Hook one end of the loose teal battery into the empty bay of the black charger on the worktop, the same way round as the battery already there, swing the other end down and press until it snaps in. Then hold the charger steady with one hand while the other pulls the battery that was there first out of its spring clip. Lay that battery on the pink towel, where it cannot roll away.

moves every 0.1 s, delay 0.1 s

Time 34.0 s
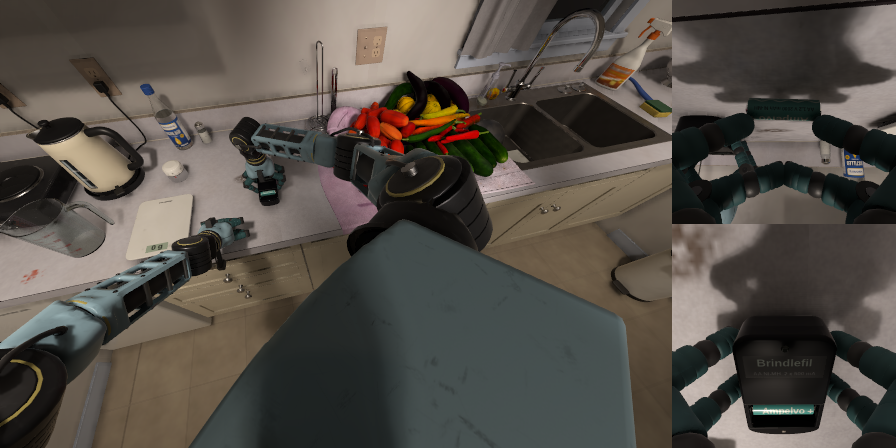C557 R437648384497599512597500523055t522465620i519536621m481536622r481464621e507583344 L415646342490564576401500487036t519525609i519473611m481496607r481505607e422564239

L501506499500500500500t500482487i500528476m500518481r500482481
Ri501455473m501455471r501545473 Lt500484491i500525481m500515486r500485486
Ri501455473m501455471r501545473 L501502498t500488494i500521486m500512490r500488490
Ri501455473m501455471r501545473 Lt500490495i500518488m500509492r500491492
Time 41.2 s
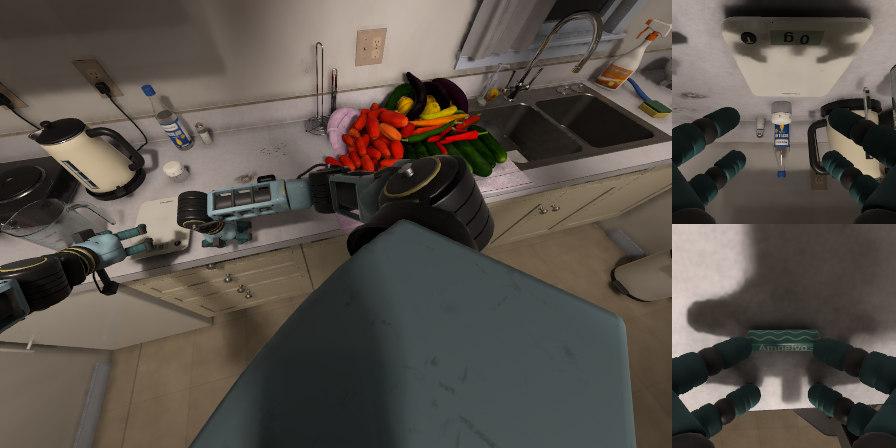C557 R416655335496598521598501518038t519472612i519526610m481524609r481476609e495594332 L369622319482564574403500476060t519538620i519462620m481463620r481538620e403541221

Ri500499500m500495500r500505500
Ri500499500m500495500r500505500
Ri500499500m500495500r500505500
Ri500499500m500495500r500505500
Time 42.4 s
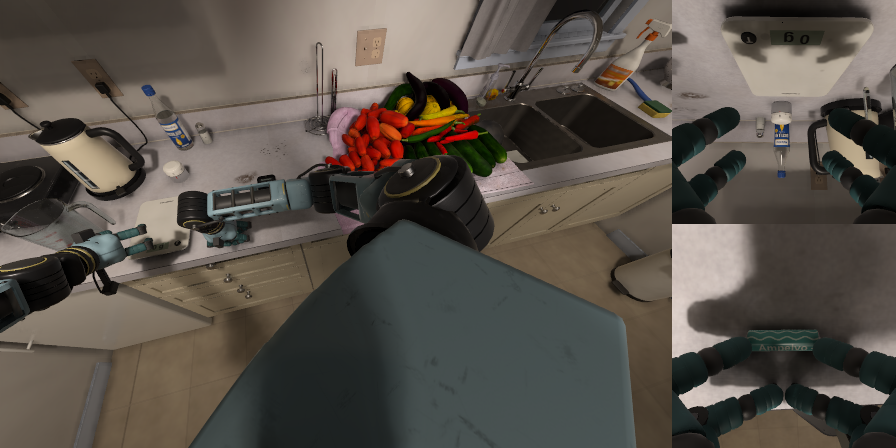C557 R416655335496598521598501518038t519472612i519526610m481507609r481493609e495594332 L369622319482564574403500476060t519538620i519462620m481463620r481538620e403541221

R501501500
R501497500t500504498i500494497m500497497r500503497
R501491500t500504498i500493496m500496497r500504497
R501484501
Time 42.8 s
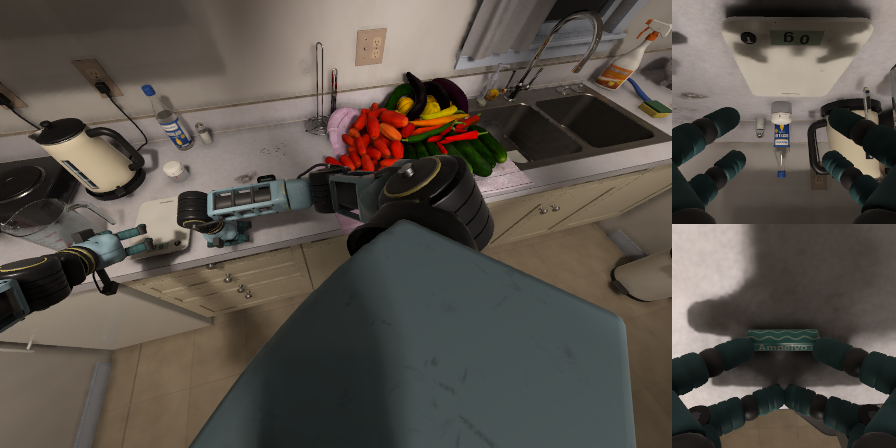C557 R417655335496598521598500518036t519473611i519526610m481506608r481494608e495593332 L369622319482565574403500476060t519538620i519462620m481463620r481538620e403541220

R506478501t500505498i500492496m500495497r500505497
R513477503
R525480506t500506497i500490495m500494496r500506496
R535485510e531499515
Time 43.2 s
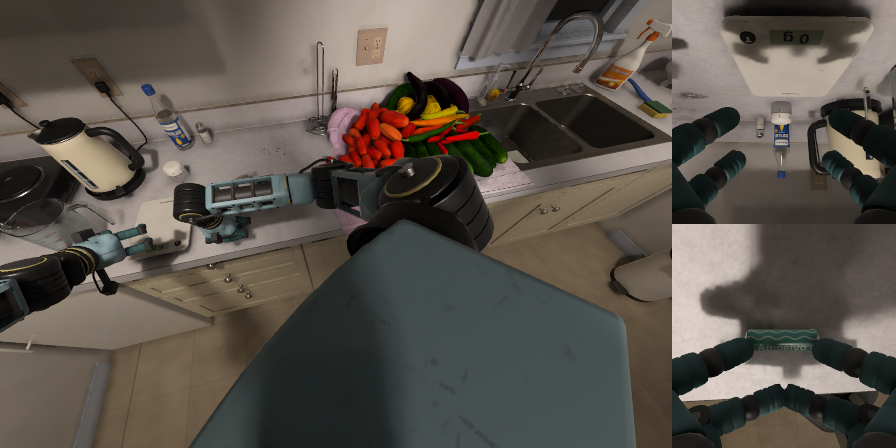C557 R419648336496598521598501518036t519473611i519525610m481506608r481494608e499591335 L370622319482564574403500476060t519538620i519462620m481463620r481538620e403541220

R545490514t500507497i500489495m500493495r500507495
R551492517499500500500
R555494517t500508496i500488493m500492494r500509494
R556495517499500499500
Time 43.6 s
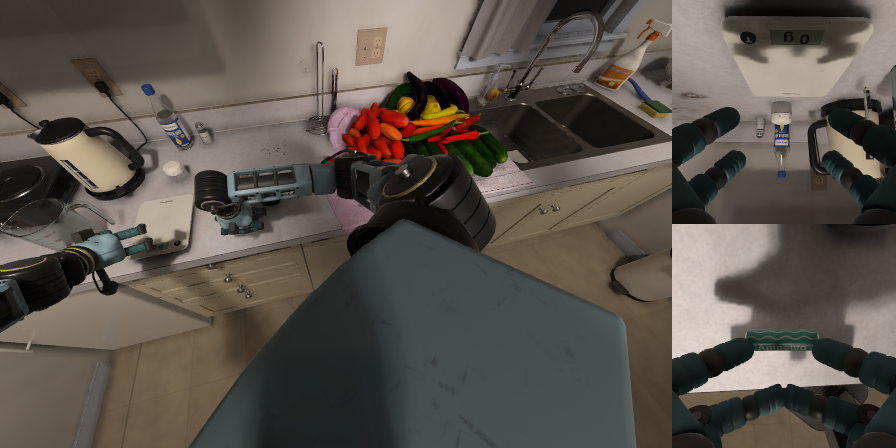C557 R434644341495598520598501518036t519473611i519525610m481505608r481494608e515589341 L370622319482565574403500477060t519538620i519462620m481463620r481538620e403541220

R557496517t500509495i500486492m500491493r500509493
R557496518
R557497518t500510495i500485492m500490492r500510492
R557497518499500499500t500511494i500484491m500489492r500511491
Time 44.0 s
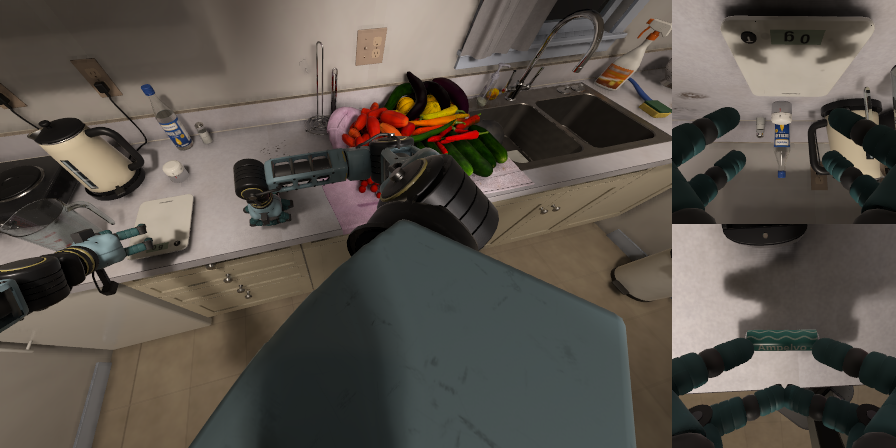C557 R453643347495598520598501518036t519473611i519525610m481505608r481495608e534581346 L369622319482565574403500477060t519538620i519462620m481463620r481538620e403541220

R556498517
R556498517t500512494i500483490m500488491
R556499517t500512493i500482489m500488490r500512490
R556499517
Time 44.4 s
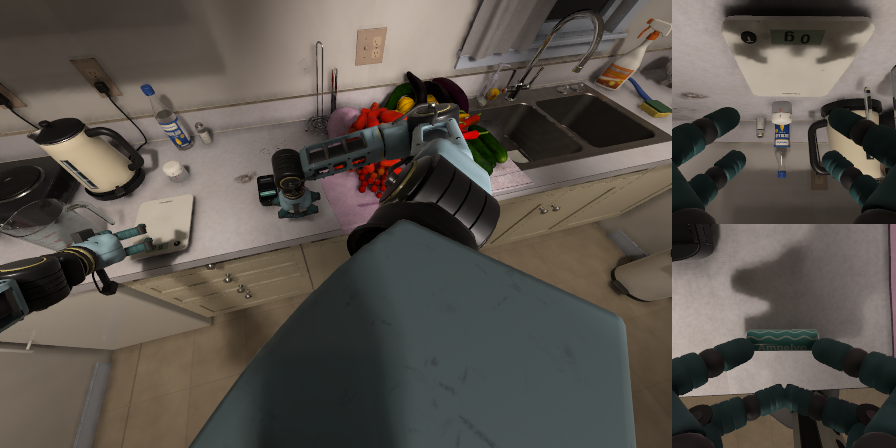C557 R473642353496598519598501518036t519474611i519525610m481505608r481495608e549562347 L369622319482565574403500477060t519538620i519462620m481463620r481538620e403541220

R556500517499500499500t500513493i500481488m500487489r500513489
R556500517
R556501517t500514492i500480487m500486488r500514488
R555501517499501500500
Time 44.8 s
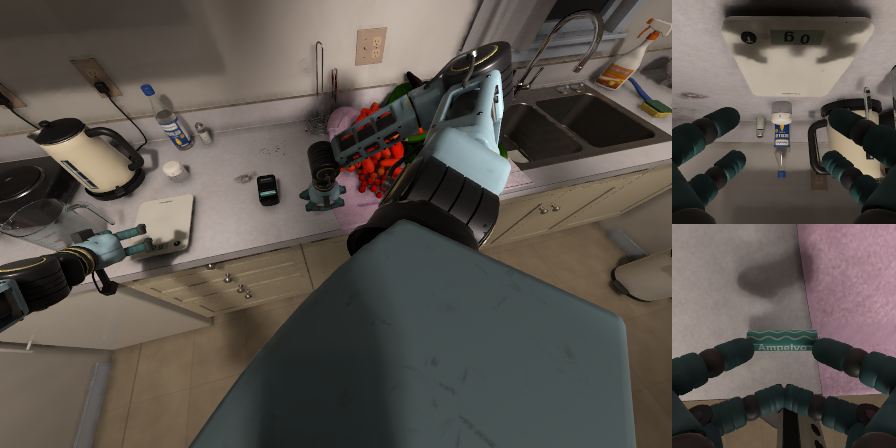C557 R492643359496598518598500518036t519474611i519525610m481505608r481495608e556540344 L369622319482565574403500477060t519538620i519462620m481463620r481538620e403541220

R551501515t500515491i500479485m500485486r500515486
R545501514
R534500510t500516490i500478484r500516485
R524500506i500477484m500484485
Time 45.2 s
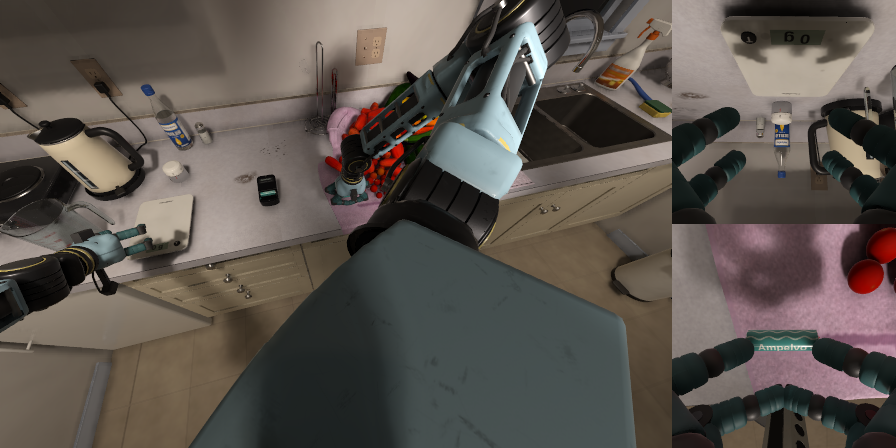C557 R509643365496598517598501518036t519474611i519526610m481505608r481495608e557528340 L369622319482565574403500477060t519538620i519462620m481463620r481538620e403541220

R513500502
Rt500517490i500476483m500483484r500517484
hold
Rt500518488i500475481m500483482r500518482
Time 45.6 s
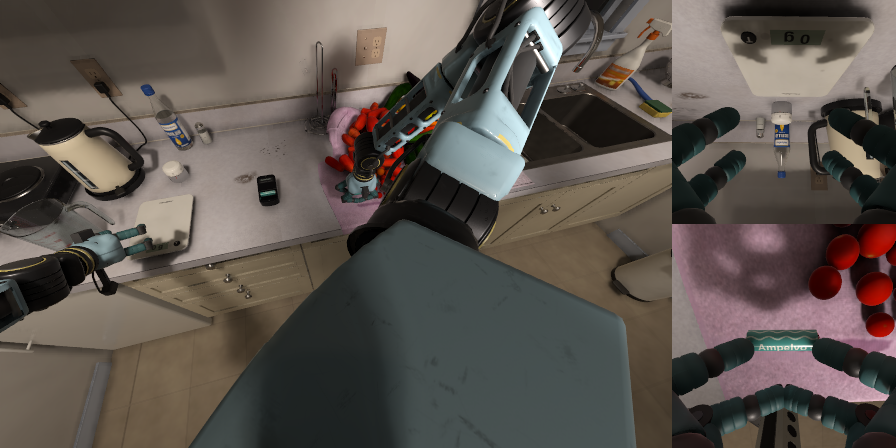C557 R514644366496598517598501518036t519474611i519526610m481505608r481495608e557527340 L369622319482565574403500476060t519538620i519462620m481463620r481538620e403541220

hold
Ri500474480m500482482r500518481
R499501498
R498503498t500519487i500473478m500481480r500519480
R496507498
R494510498t500520486i500473477m500481479r500520478
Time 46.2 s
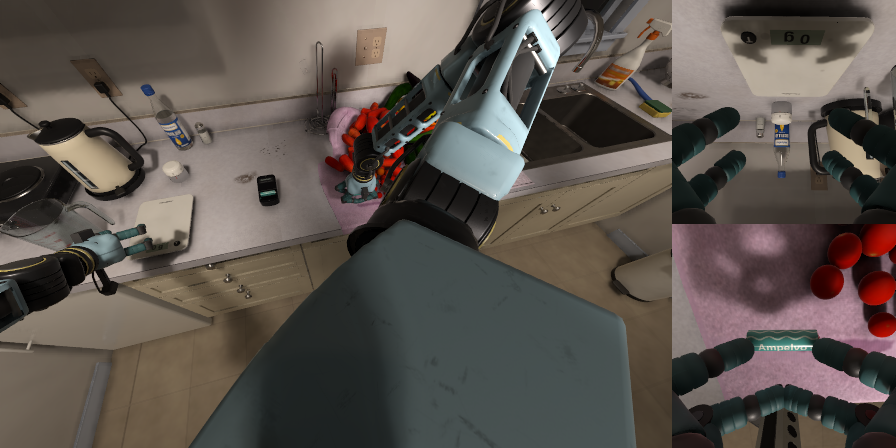C557 R513645366496598517598501517036t519474611i519526610m481504607r481495608e557528340 L369622319482565574403500476060t519538620i519462620m481463620r481538620e403541220

R492513498500500499500
R491514497i500472476m500480478
R492513497t500521485i500472475m500480477r500520477
R494511497
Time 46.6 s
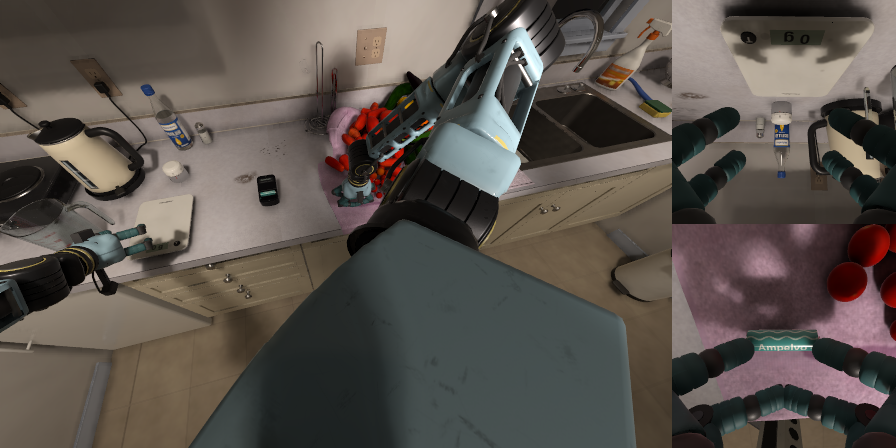C557 R510650366497599517598500517036t519474611i519526610m481504607r481495608e556535343 L369622319482565574403500476060t519538620i519462620m481463620r481538620e403541220

R497508498t500522484i500471474m500479476r500521476
R499506498
R500504499
Ri500470473r500521475
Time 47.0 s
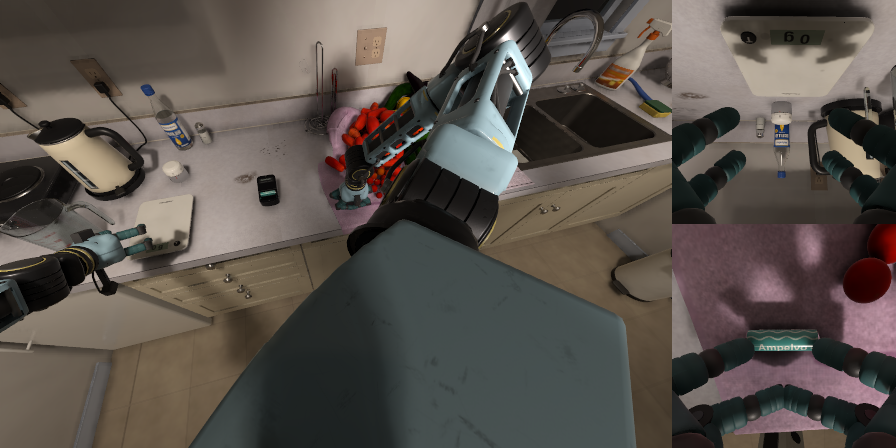C557 R509653366497598517598500517036t519474611i519526610m481504607r481495608e556538344 L369622319482565574403500476060t519538620i519462620m481463620r481538620e403541220

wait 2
R500500498
Rt500518489i500475481m500483482r500518482
Rt500507497i500490495m500493495r500507495
R501500499t500499501i500501501m500501500r500499500
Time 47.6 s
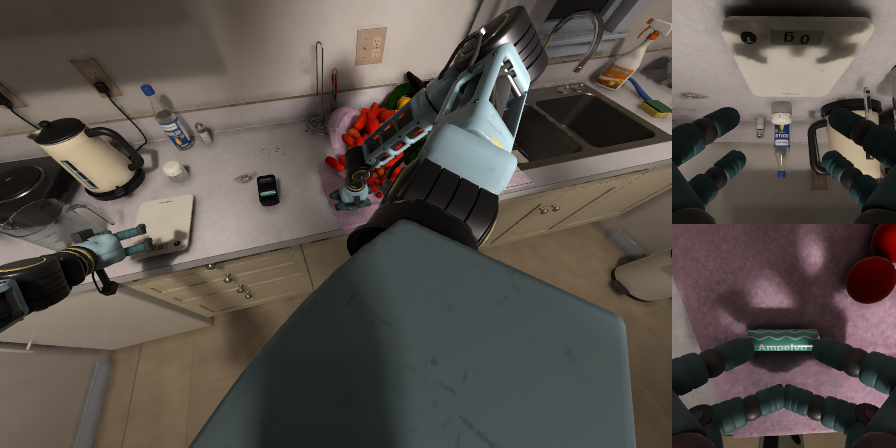C557 R509653366497598517598500517036t519474611i519526610m481504607r481495608e556538344 L369622319482565574403500476060t519538620i519462620m481463620r481538620e403541220

Rt500498502i500502502m500503500r500497500
hold
Ri500501501
Ri500499499
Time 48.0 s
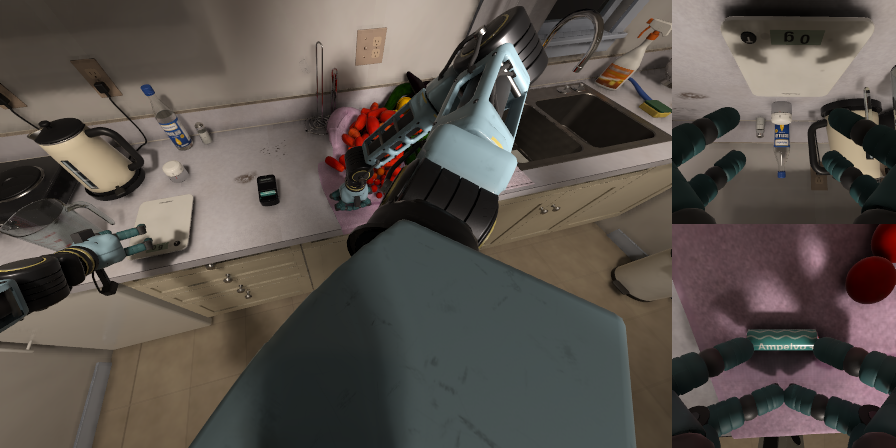C557 R509653366497598517598500517038t519473612i519527612m481507608r481492608e556538344 L369622319482565574403500476060t519538620i519462620m481463620r481538620e403541220

R500498499i500497498
R500495499i500497498
R500490498t500498501
R500484498t500493505i500502501m500511500r500489500
